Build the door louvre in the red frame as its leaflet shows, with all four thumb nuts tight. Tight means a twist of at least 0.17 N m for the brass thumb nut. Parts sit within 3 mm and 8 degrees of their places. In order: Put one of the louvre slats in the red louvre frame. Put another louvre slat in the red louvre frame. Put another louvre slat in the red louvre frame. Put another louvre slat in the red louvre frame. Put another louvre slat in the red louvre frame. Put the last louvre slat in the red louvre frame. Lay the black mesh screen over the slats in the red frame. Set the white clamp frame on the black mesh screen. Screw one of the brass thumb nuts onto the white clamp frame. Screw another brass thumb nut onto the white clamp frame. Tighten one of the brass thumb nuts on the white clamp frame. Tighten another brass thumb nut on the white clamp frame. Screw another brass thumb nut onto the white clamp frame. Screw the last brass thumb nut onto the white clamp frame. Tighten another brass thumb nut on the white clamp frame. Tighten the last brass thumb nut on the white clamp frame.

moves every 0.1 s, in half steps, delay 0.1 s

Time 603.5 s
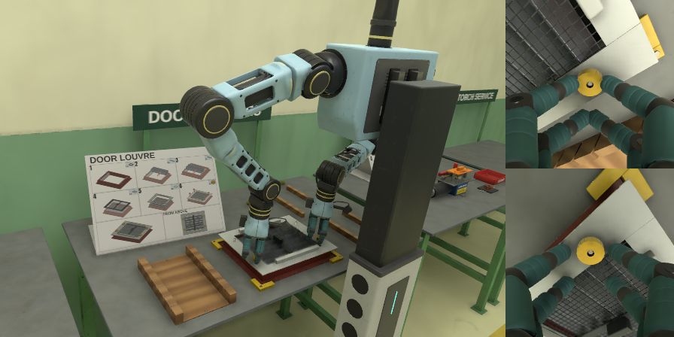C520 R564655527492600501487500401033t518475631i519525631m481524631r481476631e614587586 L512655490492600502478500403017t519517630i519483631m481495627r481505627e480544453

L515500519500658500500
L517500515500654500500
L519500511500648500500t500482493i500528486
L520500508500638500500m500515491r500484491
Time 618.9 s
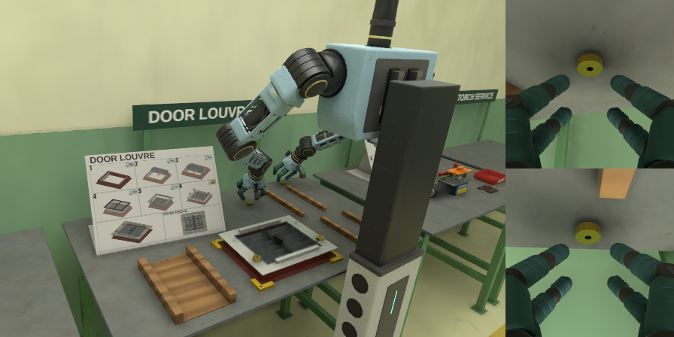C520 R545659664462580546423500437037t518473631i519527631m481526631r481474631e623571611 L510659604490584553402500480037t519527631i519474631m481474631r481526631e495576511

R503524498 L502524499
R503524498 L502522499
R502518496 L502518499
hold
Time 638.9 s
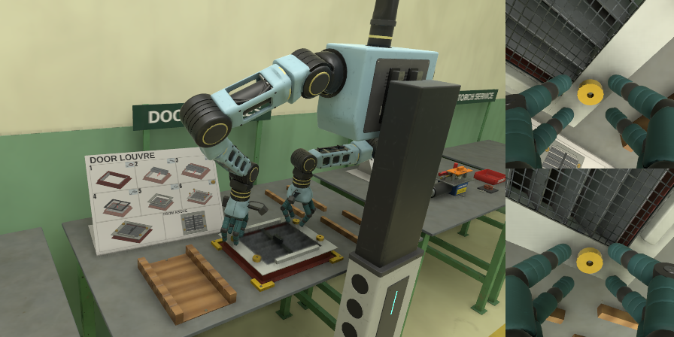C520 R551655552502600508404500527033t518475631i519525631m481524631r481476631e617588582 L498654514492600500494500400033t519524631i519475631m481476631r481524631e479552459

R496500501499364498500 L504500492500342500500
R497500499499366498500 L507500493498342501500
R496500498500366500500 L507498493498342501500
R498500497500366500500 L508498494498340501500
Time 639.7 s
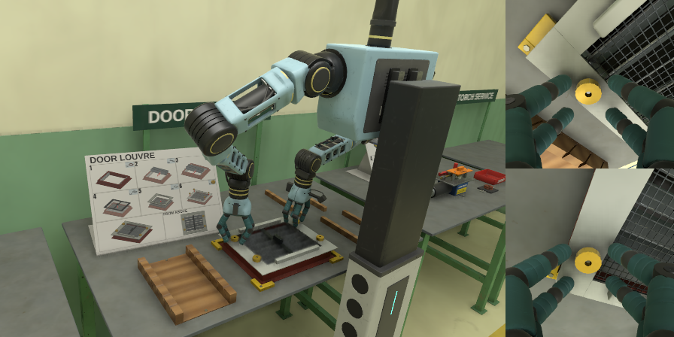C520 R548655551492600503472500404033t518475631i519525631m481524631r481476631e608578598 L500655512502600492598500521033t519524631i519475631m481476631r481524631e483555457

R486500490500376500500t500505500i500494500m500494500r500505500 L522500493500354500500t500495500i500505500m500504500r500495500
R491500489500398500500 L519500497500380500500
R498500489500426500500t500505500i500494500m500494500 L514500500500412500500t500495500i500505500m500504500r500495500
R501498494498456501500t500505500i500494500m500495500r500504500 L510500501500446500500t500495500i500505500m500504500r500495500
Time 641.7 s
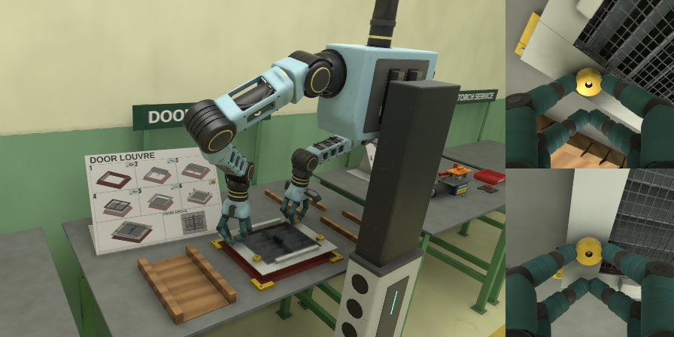C520 R548655554496600507414500448019t518482631i519517631m481505627r481492627e611582594 L497655510495600493580500440019t519517631i519481631m481492628r481506628e481553457

R521498506500638500500t500511496i500484493 L489498519502660499500t500493498i500511497m500498501r500502501
R523498502500638500500t500510497m500497499 L493498522502660499500t500494498
R523498499500638500500i500484494r500503499 L498498523502660499500i500510497m500498501r500502501e489490512
R523498495502638499500 L504498524500660500500e487490513
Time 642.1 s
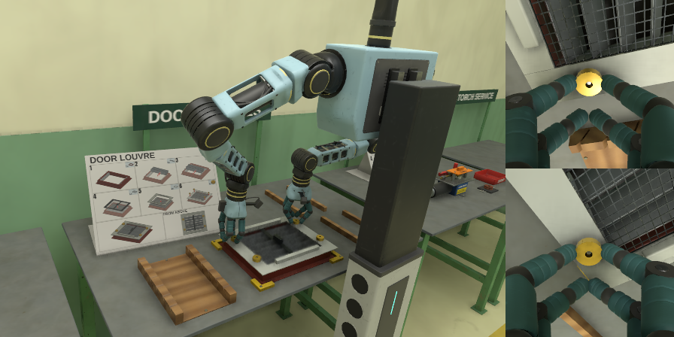C520 R552655555502600507402501520019t518482631i519517631m481505627r481492627e617587587 L495655514492600499506500400020t519517631i519481632m481490628r481508628e480552458

R521498491502638499500 L508498523500660500500
R518498488503638501500i500485494 L513498523500660500500
R516498485501638502500e527518439 L518498519502660499500
R515498483501638502500 L522500514502660499500
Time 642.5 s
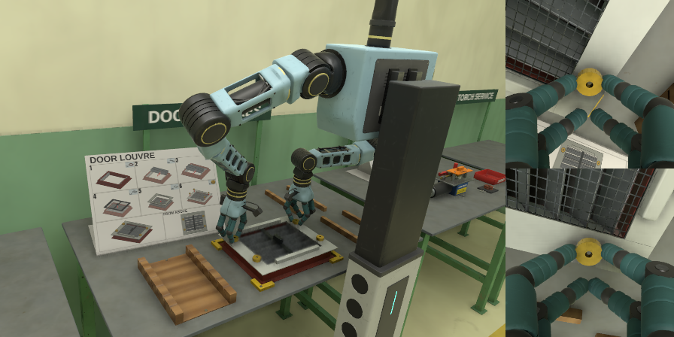C520 R554655553507600504442501582019t518482631i519517631m481505627r481492628e622591577 L496655517494600506428500431020t519518631i519482631m481490629r481509629e478550460

R511498481500638500500t500510497i500486495m500498499r500502499 L524500511502660499500
R508498480500636500500 L526498507500660500500
R503498479502636499500 L527498501500660500500
R500498478502636499500t501509497m500499499e513504426 L527498497500658500500
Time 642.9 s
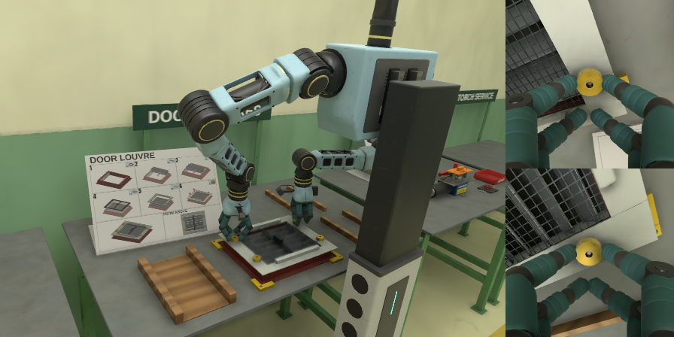C520 R555655551509600499503501600019t518482631i519517631m481505627r481492628e625593566 L499655518500600508400500499020t519518631i519482631m481490629r481509629e477549461

R497498481502638499500e511502426 L526498492500658500500
R493498483503636501500e510498424 L523498487500658500500
R490498485501634502500i500486495r500501500e507494423 L521498484499656498500
R488498486501626502500t500506498i500489496m500499500e504490426 L517498482499648498500t500494498i500508497m500501499
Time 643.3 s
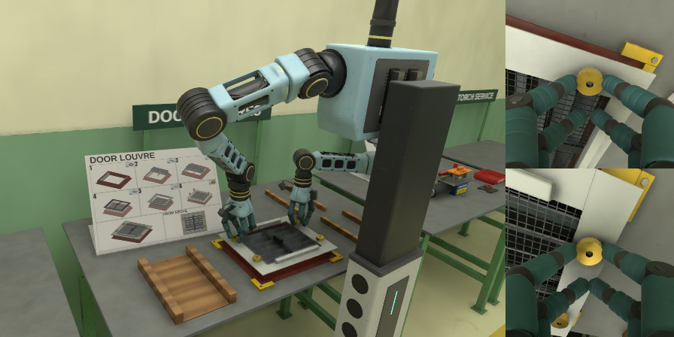C520 R554655547506600493576500565019t519482631i519518632m481506627r481492628e627593554 L503655517507600505442500582020t519518631i519482631m481490629r481509629e476548463

R489498491500604500500t500502499i500496499 L511498483499620498500t500498499i500503499m500501500
R493498493502576499500t500499500i500501500m500501500r500499500e497490445 L507498486500590500500t500501500i500499500m500499500r500501500
R498498497502544499500t500497500i500503500m500503500r500497500e498492461 L504498492500554500500t500503500i500496500m500496501r500504500
Rt500495500i500504499m500505500r500495500 Lt500505500i500495500m500494501r500506501
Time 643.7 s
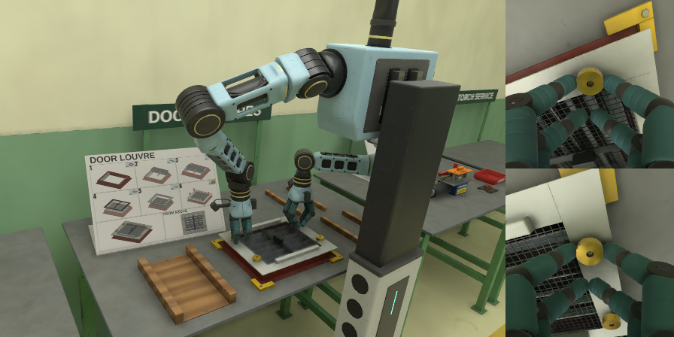C520 R552655547503600491596500529025t519480631i519520632m481507627r481490628e626591545 L504655514509600501487500599025t519521632i519479632m481488629r481511629e475547464

R502500499501508502500t500493500i500506499m500513502r500489502 Lt500507500i500493500m500489502r500512502
Rt500496500i500504499m500514503r500489502 Lt500504500i500496500m500490502r500511502
Rt500499500i500502500m500512503r500490502 Lt500501499m500492501r500509501
Li500500499m500495501
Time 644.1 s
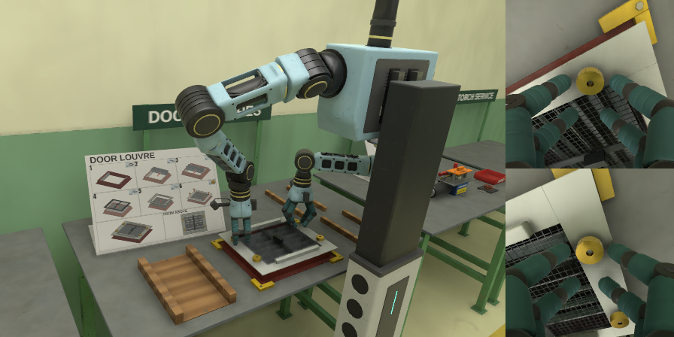C520 R552655546502600492596500527034t519475631i519525631m481520630r481480630e627591543 L504655514509600500489501599035t519525631i519475632m481479631r481521631e475547465

R503498501500496500500m500504501r500496501 L502500499500496500500
R502498506500478500500 L496500501500476500500r500502500
R503498512500452500500 L489498502500448500500
R502498518500416500500m500501500 L485498503500408500500m500499500
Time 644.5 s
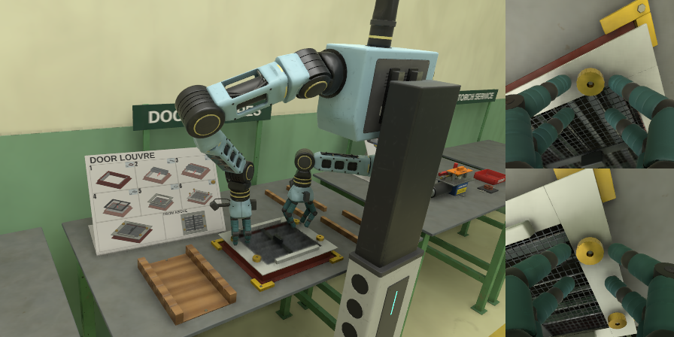C520 R552655547503600492591500540033t519475631i519525631m481524631r481476631e626591545 L503655515509600502474501596034t519525631i519475631m481476631r481524631e475547464

R503498519500386500500e488512573 L485496503500376500500
R504498517500366500500e486510584 L488498503500354500500
R504498514500358500500e484506585 L491498504501344502500
R507500510500354500500e485500582 L492500503498340501500
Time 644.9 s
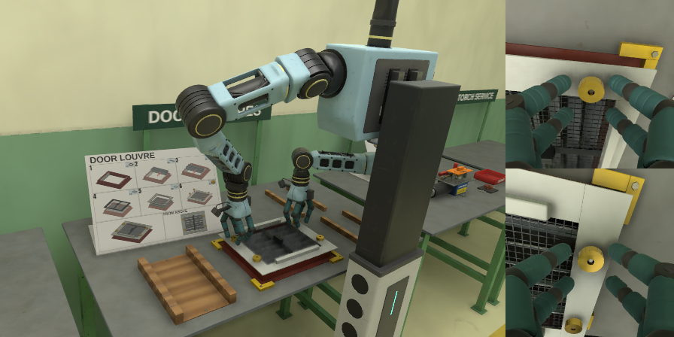C520 R552655550507600496552500586033t519475631i519525631m481524631r481476631e625593557 L500655515506600506420501560034t519525631i519475631m481475631r481524631e476547461

R507500510500354500500e483498579 L494500502498338501500
R506500508497354499500e482494577 L494500499500338500500
R504500509497354499500 L494498499501338502500
R500500507497352499500 L495498496501340502500
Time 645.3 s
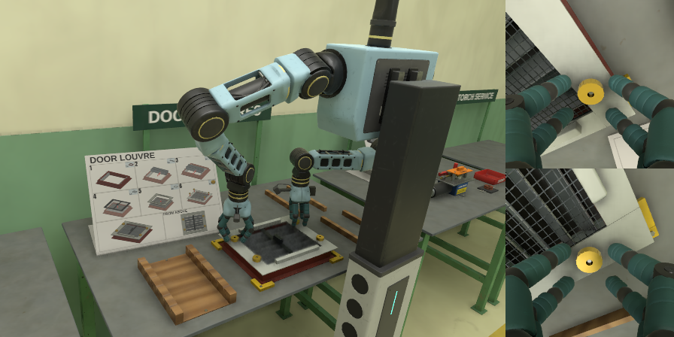C520 R553655551508600502475500597033t519475631i519525631m481524631r481476631e622592569 L499655516499600508403500477034t519525631i519475631m481475631r481524631e478548460

R499500506499352498500 L497498495500340500500
R497500507500352500500 L498500494500338500500e506514501
R496500505500354500500 L500500493500338500500
R498500504500354500500 L500500493498338501500
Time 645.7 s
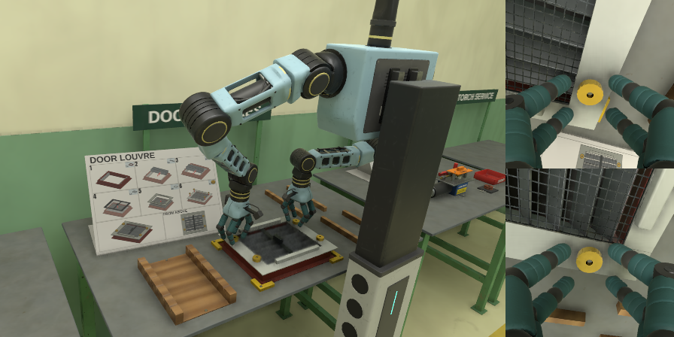C520 R552655552504600508413500549033t519475631i519525631m481524631r481476631e619590579 L498655515493600504455500411034t519525631i519475631m481475631r481524631e479551459

R497500502499354498500e472472566 L502498492498338501500
R496500501499352498500 L503498491498338501500
R494500499499352498500 L506498491501338502500
R496500498499352498500 L507498493501340502500
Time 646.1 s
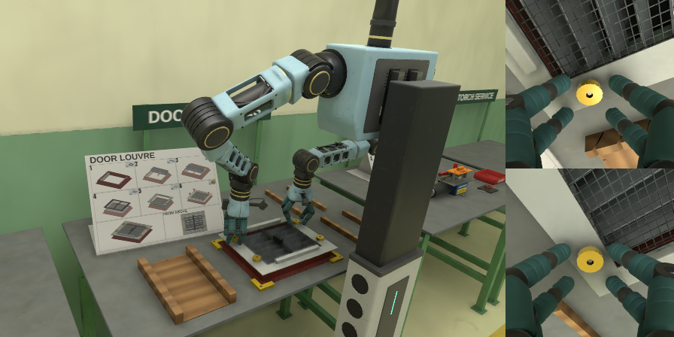C520 R550655553497600508408500462033t519475631i519525631m481524631r481476631e615586589 L498655513493600496550500414034t519525631i519475631m481475631r481524631e480553459

R498498497499354498500 L508498494498340501500
R499498496500354500500 L509498496498340501500
R498500494498354501500e463456549 L509500496498338501500
R494500492498352501500 L513500494500338500500
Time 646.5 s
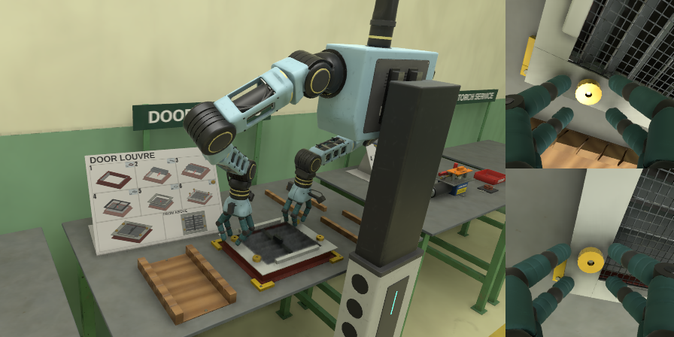C520 R549655552492600503463500407033t519475631i519525631m481524631r481476631e610580597 L499655512499600491599499483034t519525631i519475631m481475631r481524631e482555458

R491500489499354498500 L515500490501340502500e507496486
R489500488500356500500 L519500490498344501500e507496486
R492500484500364500500t500505500i500495500m500495500r500504500 L522500493498352501500t500495500i500505500m500505500r500495500e509498484
R496500486500388500500 L521500498498378501500t500490500i500510500r500491500e508500487
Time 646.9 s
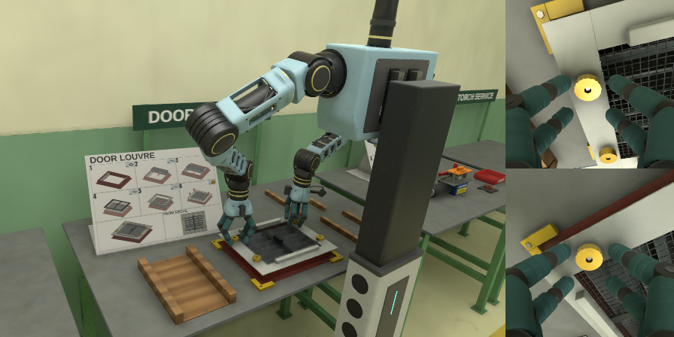C520 R548655550492600498530500405031t519476631i519524631m481523631r481476631e602573602 L501655511505600493584500554032t519524631i519476631m481476631r481524631e483555455

R502500489500418500500t500505500i500495500r500504500 L516500502500410500500t500496500m500505500r500496500
R504500495500452500500t500505500i500495500m500495500r500504500 L509498503500446500500t500496500i500504500m500505500r500496500
Rt500505500i500495500m500495500r500504500 Lt500501500i500499500m500505500r500497500
Rt500501500i500499500r500504500 Lt500495498i500508497m500507497r500493498
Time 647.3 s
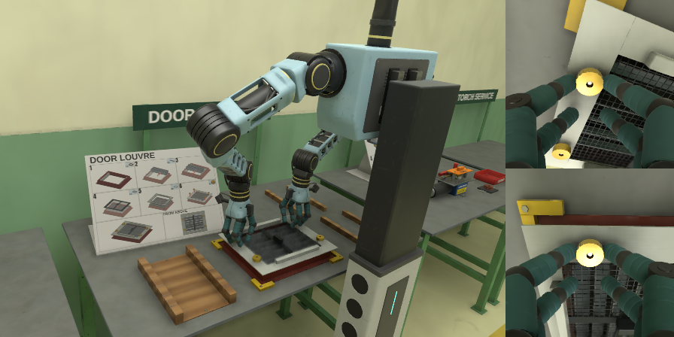C520 R548655548493600495562500422020t519482632i519519632m481517631r481482631e598569603 L503655511508600495556500583023t519519631i519480631m481483631r481517631e484555454

Rt500503499i500494498m500496499r500504499 Lt500490497i500516495m500512495r500487496
Rt500508497i500487495m500491496r500509496 L503500501t500493498i500512496m500507497r500493497
Rt500511495i500482493m500486494r500514494
R502498499500502500500m500489495r500511495 L503500501501504502500
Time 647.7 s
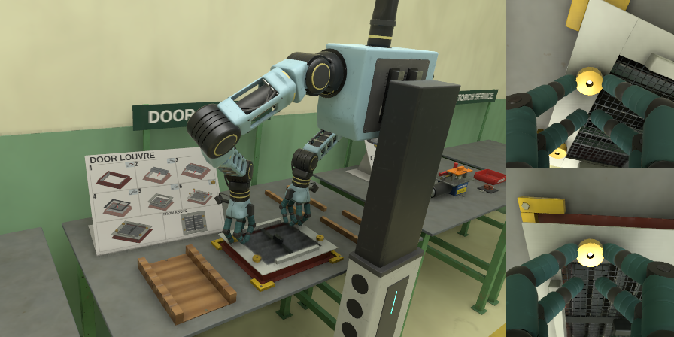C520 R548655548493600495563500422018t519484631i519518631m481509628r481490628e598569603 L503655511508600495555500583020t519518631i519481631m481491628r481508628e484555454

R501498502500520500500t500511496i500482493m500493497r500507497 L501498497501524502500
R499498503500542500500r500504499 L498498494500550500500
R498498508500574500500 L494498492500586500500
R497498514500602500500 L489500491500618500500
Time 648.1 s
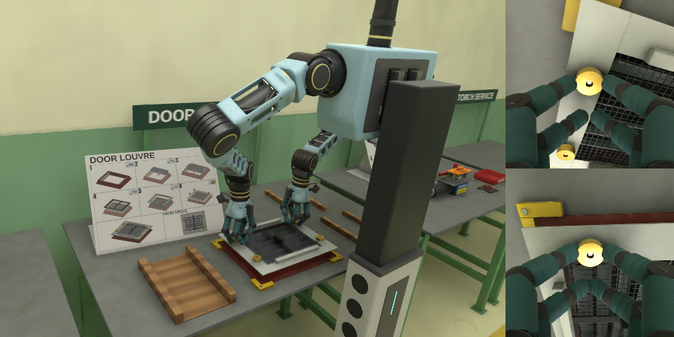C520 R547655549493600496542500409018t519483631i519517631m481506627r481493627e600571602 L502655510506600493577500564020t519517630i519481631m481491628r481509627e484555455

R498498516500620500500 L484500491500638500500
R501498519500628500500 L482498495500648500500t499493498i500514496m500502500r500498500
R503498519500630500500t500510497i500484494m500497499r500503499 L482498498500652500500t499491497i500516494m500504498r500496498
R506498520500632500500 L481498503500654500500t500490497i500518493m500506498r500494498
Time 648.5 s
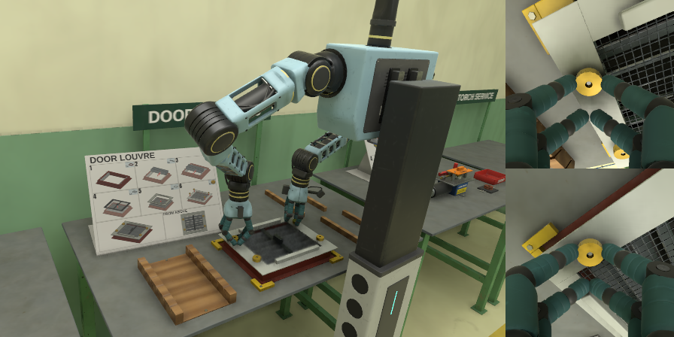C520 R547655552492600501483499401018t519483631i519517631m481506627r481493627e606577599 L499655510500600491600500500019t518517630i519481631m481493627r481507627e482554456

R509498518502632499500i500485494m500498499r500502499 L481498508500654500500t500490496i500520492m500506497r500494497
R513498516502632499500t500509497e532532469 L483498511500654500500t500488496i500522491m500508497r500492497
R514498514503632501500t500508497i500486495m500499500r500501500e531530467 L487498516500654500500i500522491
R518498512503632501500i500487495m500499500r500499500 L491498518502654499500i500521492m500506497r500493497
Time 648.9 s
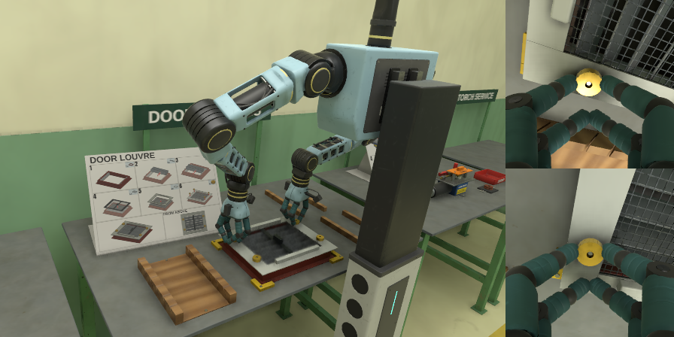C520 R548655554495600506423500437018t519483631i519518631m481506627r481493627e612582594 L496655511494600494567500426018t519516630i519482631m481494627r481506627e481553457

R518498509501634502500m500500501 L496498522500654500500t500489496i500520492m500505497r500494497
R522498507500634500500t499508498i500488496 L500498522500654500500t500490496i500518493m500504498r500496498
R521498503500632500500 L505498523500654500500t500491497i500517494m500503499r500497499
R522498500502632499500m500500499 L508498523500654500500i500516494e487488513
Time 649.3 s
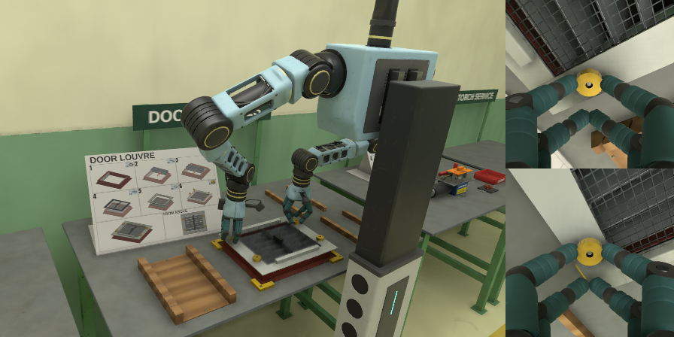C520 R551655555501600507401500513018t518483631i519517631m481507628r481492628e617587587 L495655515492600501480500402018t519517631i519482631m481493627r481506627e480552458

R522498497502632499500t500508497i500489496 L513498520500654500500m500503499r500498499
R520498494503632501500t500507497i500490497m500501500r500499501e527520446 L518500519500654500500m500502499
R518498491501632502500i500491497m500502501e526518445 L522500514500654500500t500491497i500515495r500498499
R517498489501632502500m500501501e523516441 L524498511499654498500
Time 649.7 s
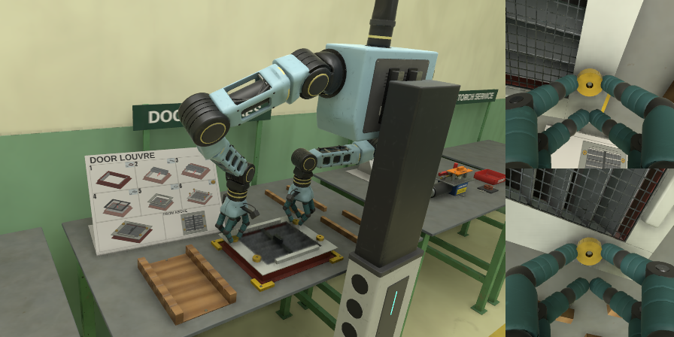C520 R554655554506600505434501575019t519482631i519517631m481508628r481491628e622590578 L497655518496600507414500449018t519517631i519483631m481493627r481506627e478550461

R514498486500632500500t500509497i500489496m500499499r500502499e522516435 L526498507499654498500i499514495
R511498483500632500500t500510497i500488496m500497499r500503499e521514431 L526498502500652500500
R508498483502632499500e517510428 L527498497502652499500t500491497i499513495m500502499
R505498482502632499500m500498499r500502499e516506427 L524498493502652499500i499513495r500499499
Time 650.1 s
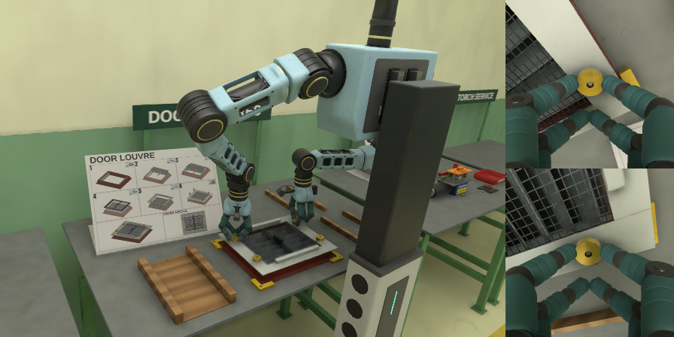C520 R555655551509600499499501600018t519481631i519516631m481507628r481492628e625593568 L500655518503600508404500529019t519518631i519483631m481493627r481506627e477549462

R499498481502632499500i500489496e512504425 L524498489500654500500i499513495
R498498482500632500500e511500423 L522498486500654500500i499513495r500498499
R494498484501630502500t500510497i500491497m500500499r500500499e508496425 L518498483500650500500t500490497i499514495
R493498486501622502500t500507498i500493498m500501500r500499500e505494427 L512498482500642500500t500492497i499511496
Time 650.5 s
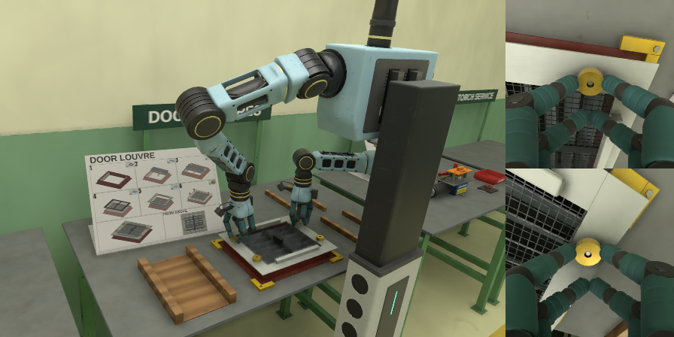C520 R554655548507600494565501576018t518482631i519516631m481507627r481492627e627593556 L503655516508600504457500590019t519518631i519483631m481493627r481507627e475548464

R493498490503600501500t500502499i500498499m500500501r500500501e502492441 L509498484500616500500t500497499i500504499m500501500r500499500
R496498493502574499500t500499500i500501500m500501500r500499500 L507498488500586500500t500501500i500499500m500499500r500501500
R498498497502544499500t500497500i500503500m500503500r500497500 L504498492500552500500t500503500i500497500m500497500r500503500
Rt500495500i500505500m500505500r500495500 Lt500505500i500495500m500495500r500505500
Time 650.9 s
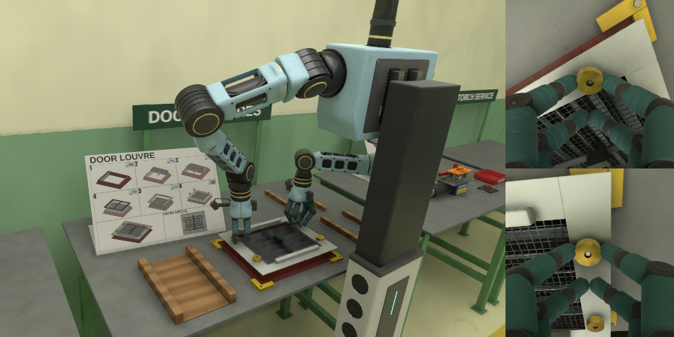C520 R553655547504600492589500546022t518479632i519518631m481508628r481491628e627592548 L504655514509600500499500600022t519519631i519481631m481492628r481508627e475547465

R502500499t500493499i500507499m500512502r500489502 Lt500507500i500494499m500488502r500512502
Rt500496500i500505500m500513503r500488503 Lt500504500i500496500m500487503r500513503
Rt500499500m500511503r500490503 Lm500489503r500511503
Rt500501500 Lr500507502
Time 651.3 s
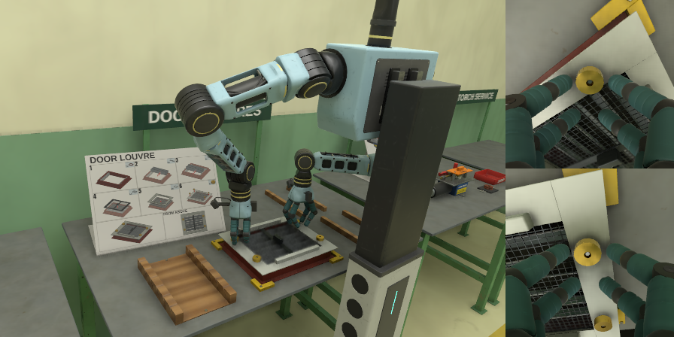C520 R553655547504600492590499543034t518474631i519524631m481520630r481479630e627592548 L504655514509600500504500600033t519525631i519476631m481480630r481520630e474547465

Rm500504501r500496501 Lm500496501
Rt500501500
R502498503498488501500 L498500501500488500500
R501498509498466501500 L493498504500464500500r500501500
R500498514501432502500 L489498505500430500500
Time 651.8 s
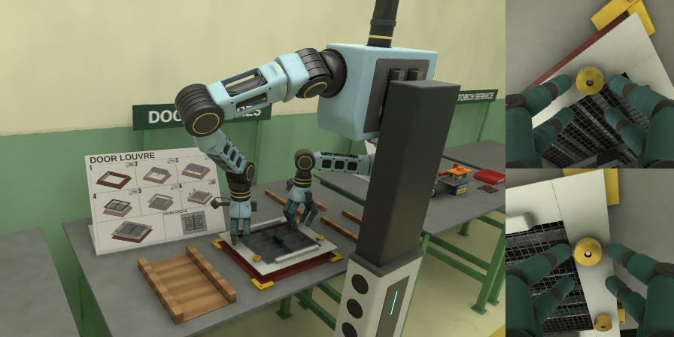C520 R553655547504600492589500546033t518475631i519524631m481524631r481476631e627592549 L504655514509600500501500600033t519525631i519476631m481476631r481523631e475547465

R499498517501396502500 L486496504500394500500
R498498516500368500500e480506578 L486498504500370500500
R501498512500354500500e478504586 L489498505500354500500
R502498511499348498500 L492498506500348500500
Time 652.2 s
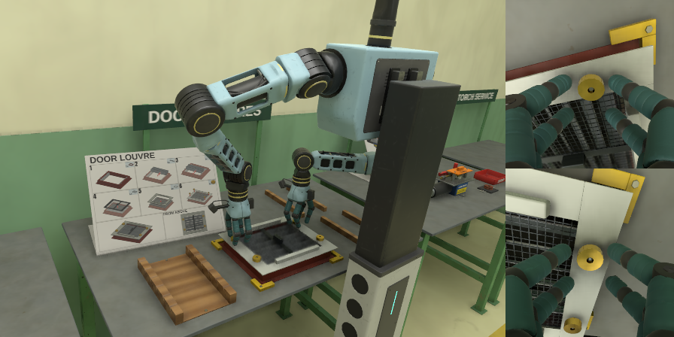C520 R552655550507600497543500590033t518475631i519524631m481524631r481476631e624593559 L501655515507600505440500580033t519525631i519476631m481476631r481524631e476547462

R504500509499348498500 L495498503500346500500
R503500508499348498500 L494498502500346500500
R502500506497346499500 L494498499500346500500
R500500507497346499500e476482576 L494498499498344501500
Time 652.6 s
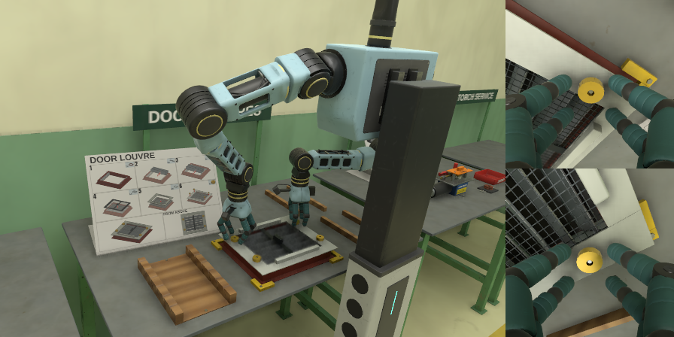C520 R552655551508600503472499596033t518475631i519524631m481524631r481476631e621592571 L500655516502600508402500519033t519525631i519476631m481476631r481524631e477548460

R499498506497346499500 L496500498500344500500
R497500507498346501500 L496500498500344500500
R496500505500346500500 L497500495500344500500
R497500502500346500500 L498498494500344500500
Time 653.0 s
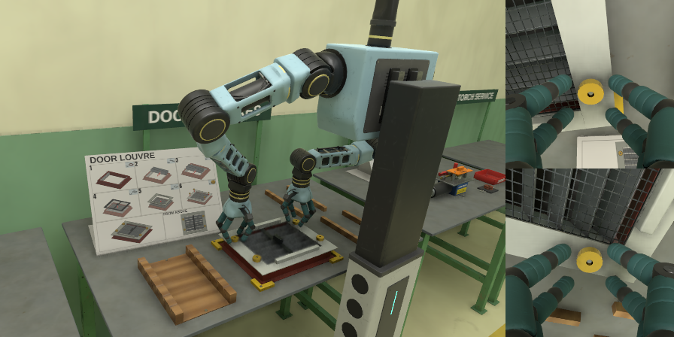C520 R551655552502600508406500533033t518475631i519524631m481524631r481476631e618589582 L498655515495600506427500431033t519525631i519476631m481476631r481524631e478550459

R494498499500348500500e468468564 L500498493498346501500
R493500500499348498500 L499498491498346501500e506512501
R489500502499348498500 L494500487498346501500e504510499
R485500503499348498500 L493500486499346503500e503506498
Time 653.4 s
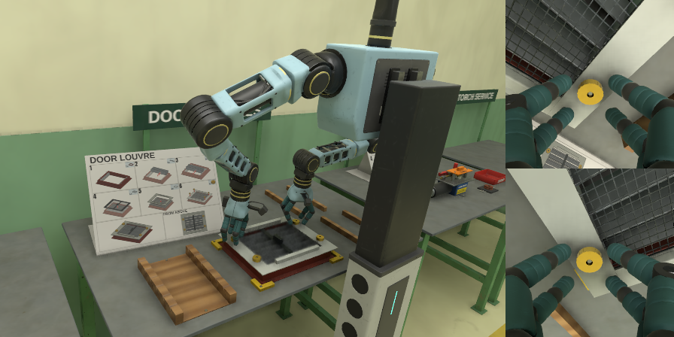C520 R550655552496600508412500452033t518475631i519524631m481524631r481476631e613583592 L497655514492600499502499400033t519525631i519476631m481476631r481524631e480552459

R483500499500352500500 L494502480501350502500
R485500496500370500500 L497500481501368502500
R491500494500398500500 L502500484500398500500
R497500495499432498500 L505500489500432500500
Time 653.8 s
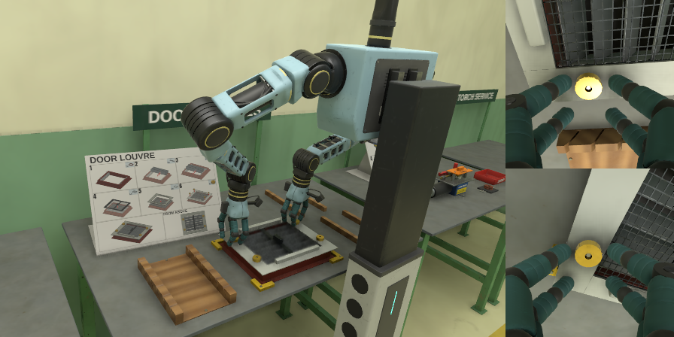C520 R547655552492600504461500408033t518475631i519524631m481524631r481476631e607578598 L496655511494600495565500424033t519525631i519476631m481476631r481524631e480552458

hold
R502500499
L503498501
hold
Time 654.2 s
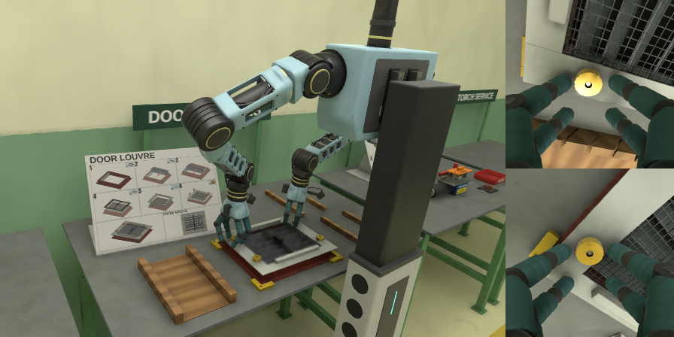C520 R547655552492600501482500402033t518475631i519524631m481524631r481476631e605576599 L497655510496600493580499440033t519525631i519476631m481476631r481524631e481553457

hold
L500498500
Lt500494500i500507500m500506500r500495500
Lt500497500i500504499m500503500r500497500
Lt500490497i500516495m500516495r500485496
L502498499t500495500i500505500m500505500r500496500
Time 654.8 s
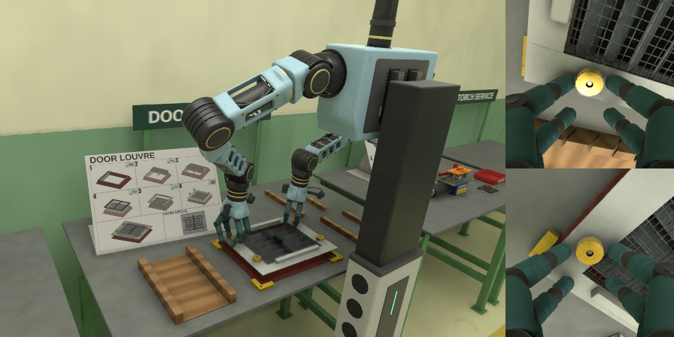C520 R547655552492600501482500402033t518475631i519524631m481524631r481476631e605576599 L496655510496600493580500440025t519521631i519480631m481480631r481521631e481552457

Li500498501m500503501r500497501
Lt500503501m500500502r500499502
Lt500495498i500509497m500506498r500494498
Lt500486494i500524490m500520491r500480491
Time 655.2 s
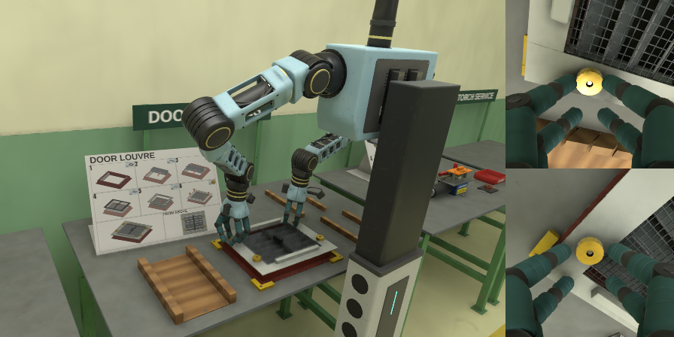C520 R547655552492600501482500402033t518475631i519524631m481524631r481476631e605576599 L496655510496600493580500440023t519519631i519480631m481485631r481515631e481552457

Lt500477489i500535481m500530482r500470482
hold
L503498501498502501500t499479491i500532483m500520488r500480488
L499498503500524500500t499480491i500531483m500519488r500481488
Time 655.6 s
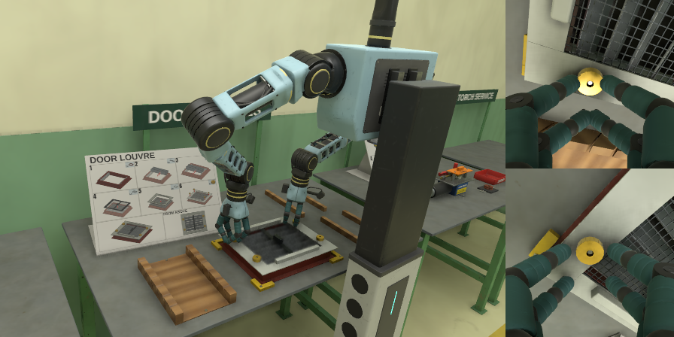C520 R547655552492600501482500402033t518475631i519524631m481524631r481476631e605576599 L496655510496600493580500440017t519517630i519484631m481495627r481505627e481552457

L496500505500550500500t500480492i500531484m500518489r500482489
L495500511500590500500t500481492i500530484
L493500514500624500500r500482490
L496500519500646500500t500481492i500529485m500517490r500483490
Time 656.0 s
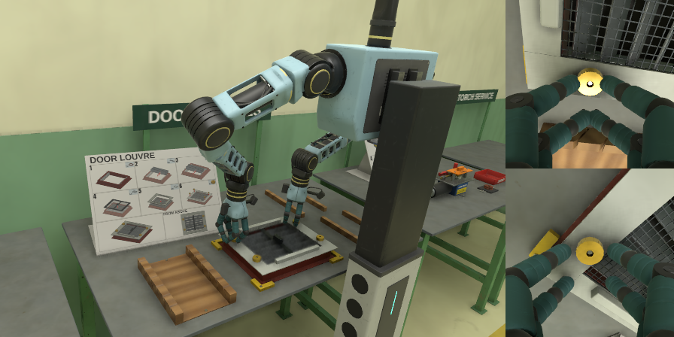C520 R547655552492600501482500402033t518475631i519524631m481524631r481476631e605576599 L495655512493600495551500414017t519517630i519484631m481495627r481506627e480552458

L497500521500654500500
L502500521500652500500
L506500520500646500500
L509500518500636500500
